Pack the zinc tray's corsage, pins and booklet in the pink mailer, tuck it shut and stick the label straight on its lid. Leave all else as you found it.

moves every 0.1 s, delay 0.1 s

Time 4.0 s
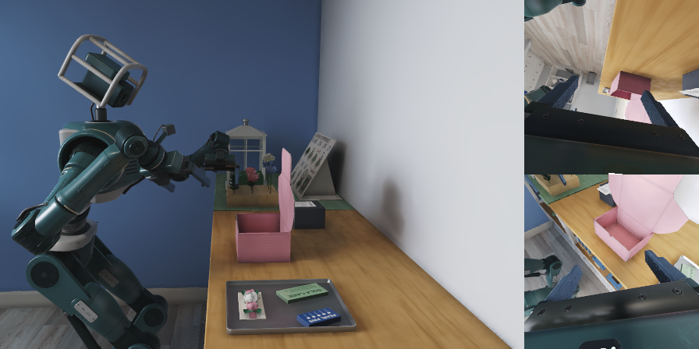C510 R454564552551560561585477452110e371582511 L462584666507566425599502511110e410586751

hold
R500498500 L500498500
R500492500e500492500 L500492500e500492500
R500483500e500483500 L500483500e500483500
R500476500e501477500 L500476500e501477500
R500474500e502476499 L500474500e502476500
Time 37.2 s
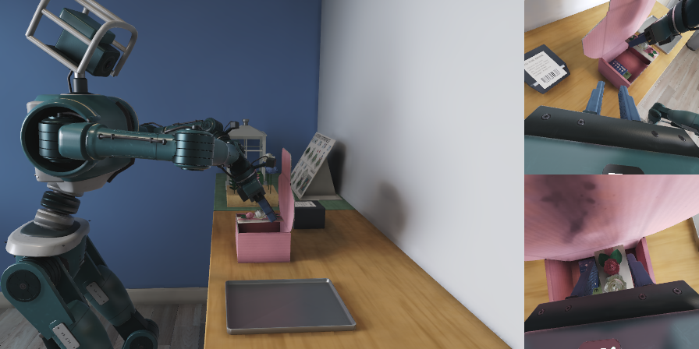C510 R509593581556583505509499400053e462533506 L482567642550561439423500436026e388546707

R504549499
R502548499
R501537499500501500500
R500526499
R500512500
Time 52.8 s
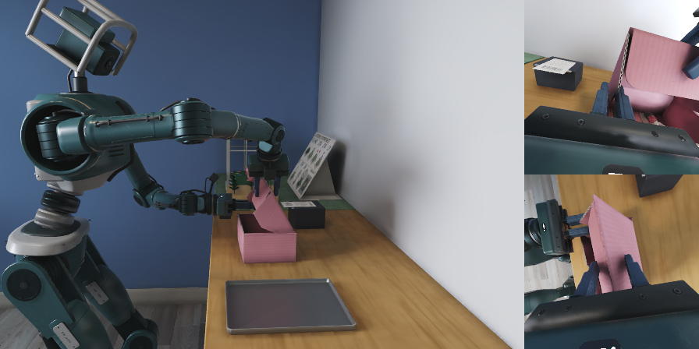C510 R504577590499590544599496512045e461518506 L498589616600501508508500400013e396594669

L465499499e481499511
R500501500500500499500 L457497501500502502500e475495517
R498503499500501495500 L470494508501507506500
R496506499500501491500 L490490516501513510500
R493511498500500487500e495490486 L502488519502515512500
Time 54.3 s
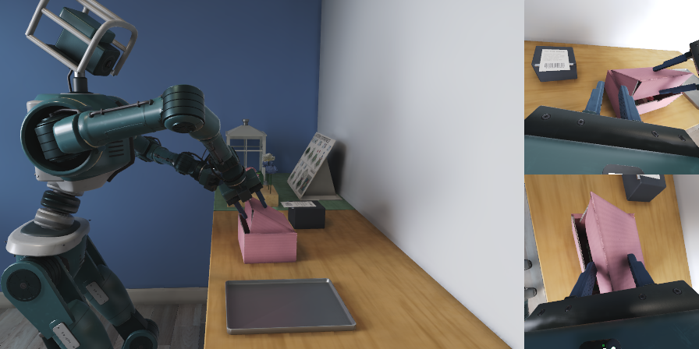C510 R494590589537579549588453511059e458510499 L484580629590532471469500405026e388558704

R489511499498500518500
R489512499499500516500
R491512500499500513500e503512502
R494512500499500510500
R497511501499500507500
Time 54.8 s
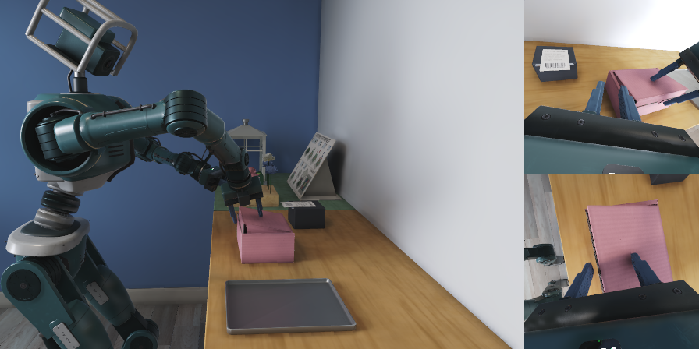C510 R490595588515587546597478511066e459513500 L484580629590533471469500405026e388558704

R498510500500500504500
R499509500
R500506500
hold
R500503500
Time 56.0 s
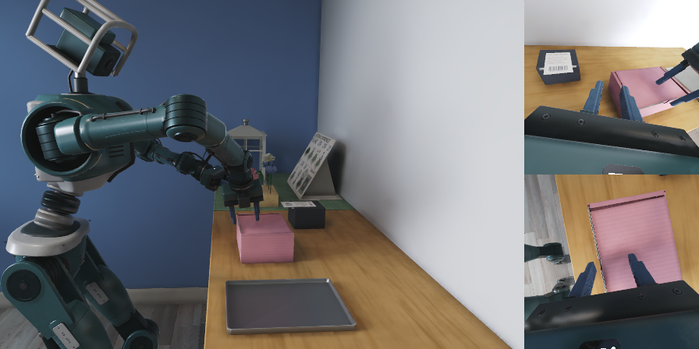C510 R489594586510588546598484509052e459514497 L486580631590533473469508405030e389558704

R498476472508514502460 L517500519525504492500
R500482471509516502465 L520501522528504491500
R500482471510516502500e477491466 L521502523529504490500
R500483471510516503500 L520504522530504490500
R500483471509516503500 L520506522530504490500
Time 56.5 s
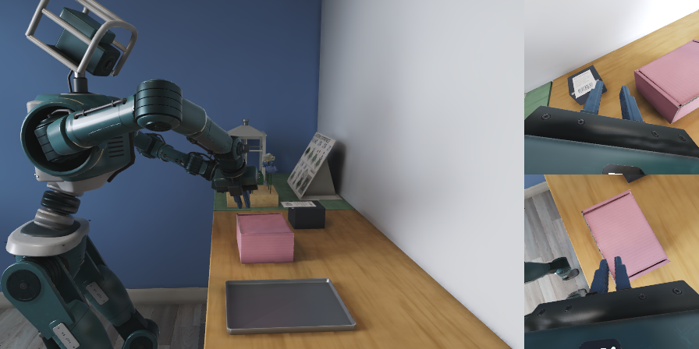C510 R488581571520581555598488482007e448508478 L495580641594530482468553422030e391555704

R500484471509516502500 L520508523530504490500
R500484472509515502500e472509468 L520510523529504490500
R500487477507512502500e477513474 L520511522529504490500
R500492484504508501500 L519512520528504490500
R500496493502504500500 L517512518525503492500e506505496
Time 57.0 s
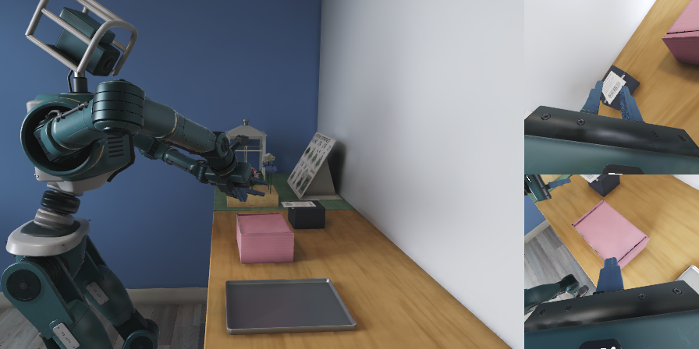C510 R488572557532572561589498455000e435510461 L505584653597521489476590465030e393556703

L513511516520502494500e505504497
R500500500 L509506511514502495500e504503498
L506505506509501497500
L503501503
L501500501501500499500
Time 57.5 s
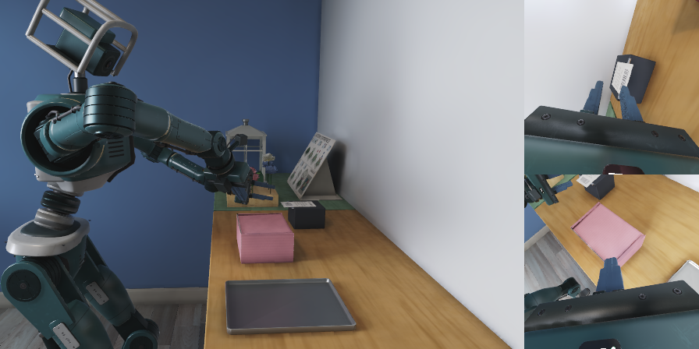C510 R488571555534571561588499452000e433510460 L511589660599515491485599498030e396558702

hold
hold
L500508501500499500500
L502516501500499499500
L509520501501499499500
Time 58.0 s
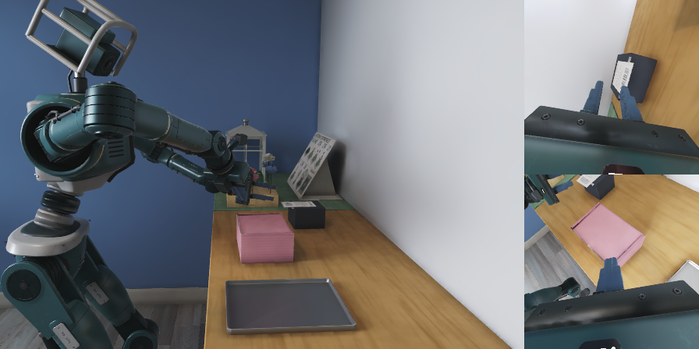C510 R488571555535571561588499452000e433510460 L512590661599514492486599499030e396559701

L517518500501499499500
L520513499500499499500
L517507498
L510502499
hold
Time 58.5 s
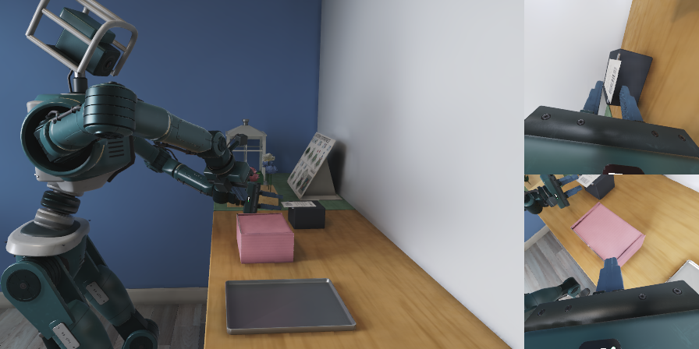C510 R488571555534571561588499452000e433510460 L519598661599512493488599499030e401567696

hold
L500499500500500500470
hold
L500500500
hold
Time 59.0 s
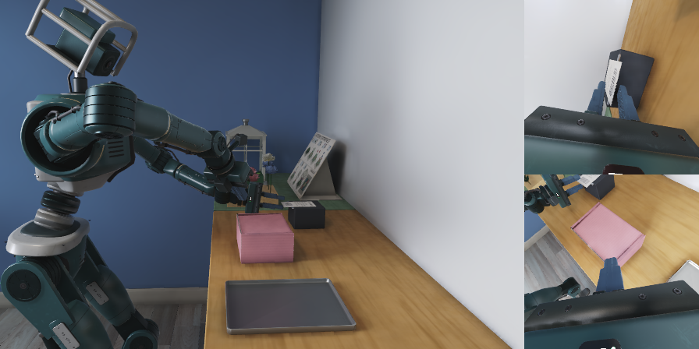C510 R488571555534571561588499452000e433510460 L520597661599512493488599499018e401568695

hold
hold
hold
hold
L496494499
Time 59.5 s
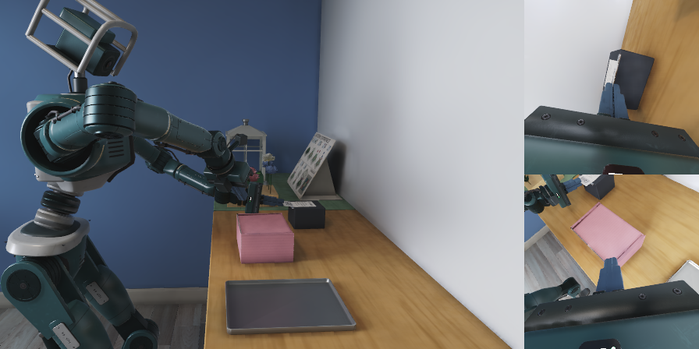C510 R488571555534571561588499452000e433510460 L520597661599512493488599499000e401568695

L491486499
L483474497
L477467492
L476468480
L478473467
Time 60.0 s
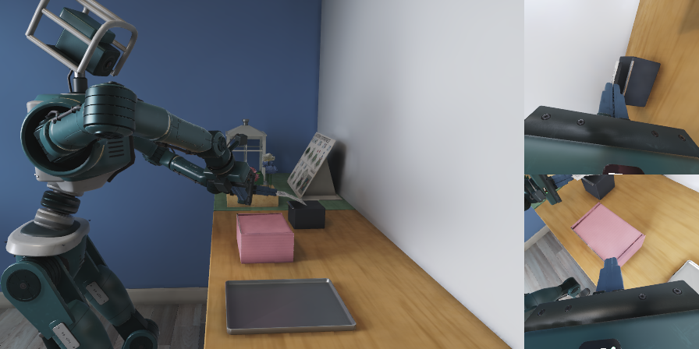C510 R488571555534571561588499452000e433510460 L512586658599512494488599499000e398561700

L482479456e510499497
L486487449500501500500
L487492446
L487496446500501501500
L487498446
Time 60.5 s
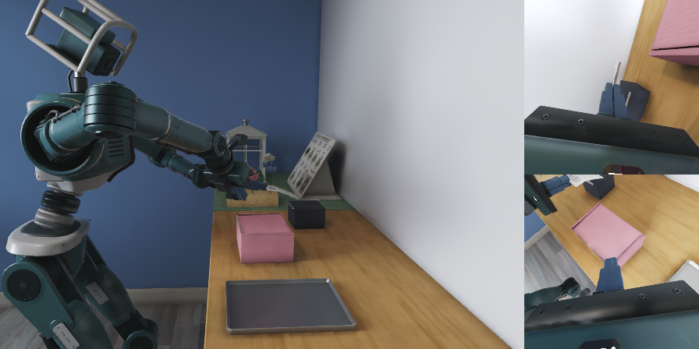C510 R488571555534571561588499452000e433510460 L504578633599512493487599499000e403562697

L487501447499501500500
L486504445e522526466
L487505446e522524463
L487507447500501500500
L488509452
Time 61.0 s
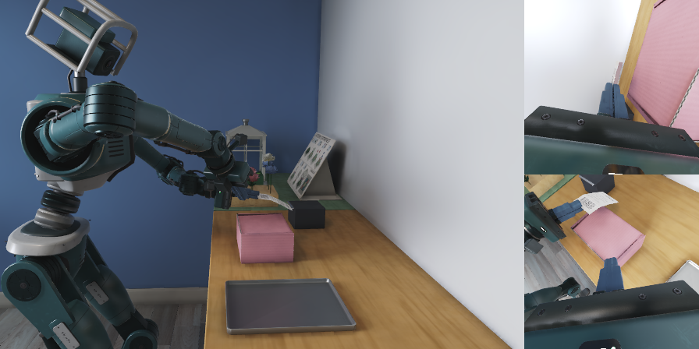C510 R488571555534571561588499452000e433510460 L498580604599513491487599499000e415576681

L490508463
L494505476
L497503488
hold
hold
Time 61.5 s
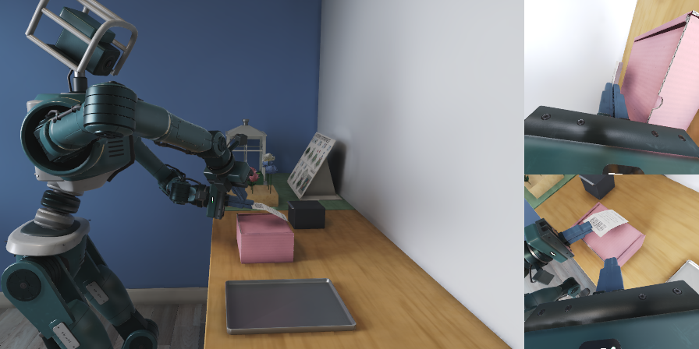C510 R488571555534571561588499452000e433510460 L494583590599513491487599499000e419584667

hold
hold
R505503505 L498503502
R511506512 L497507503
R519512523 L496510504
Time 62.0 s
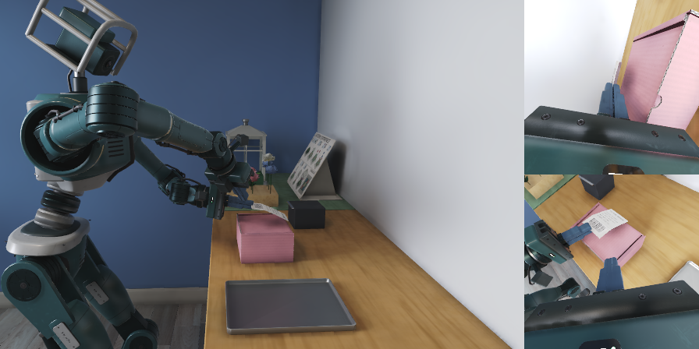C510 R489572557534571561588499452000e434510460 L494584591599513491487599499000e419584667

R526516532501501500500 L496510504
R530519537 L497511502500499500500
R531520538501501500500 L497511500
R531520538 L497510499
R531521538501500500500e527515543 L497510499e499500501
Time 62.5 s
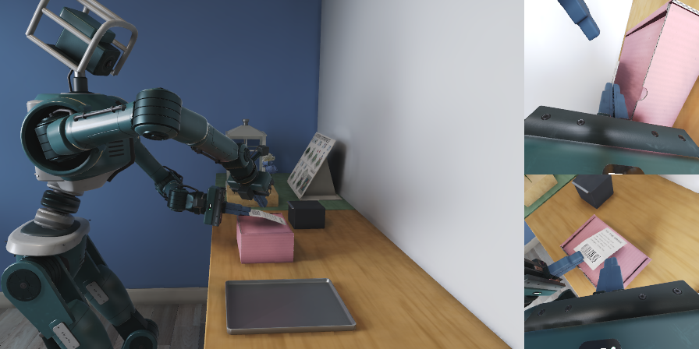C510 R503581574535571562588499452000e449512477 L492589592599513492487599499000e416586668

R527522534501500500500 L498509500e500500501
R522524528501501500500 L499506501
R514524520 L498504500
R508522513
R504519508
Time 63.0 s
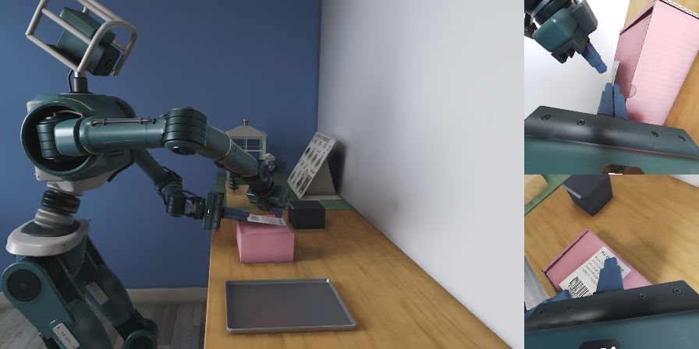C510 R514593589535570562587500451000e459522496 L491593592599513492487599499000e415586668

R502514505
R500508502
L500500499
hold
hold
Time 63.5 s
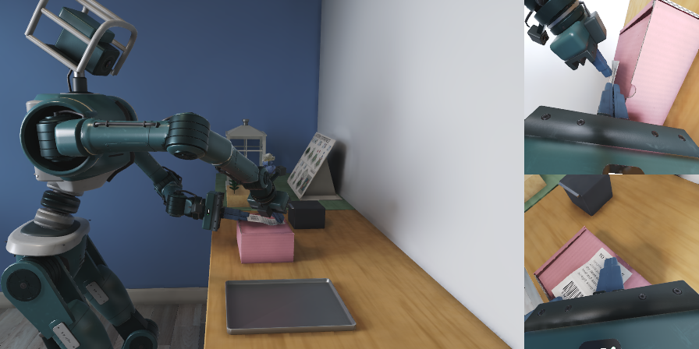C510 R514596591536569563587499451000e460525499 L491593592599513492487599499000e415586668

L500498499500501500513
L499497499
L493496500
L487497502
L478497503
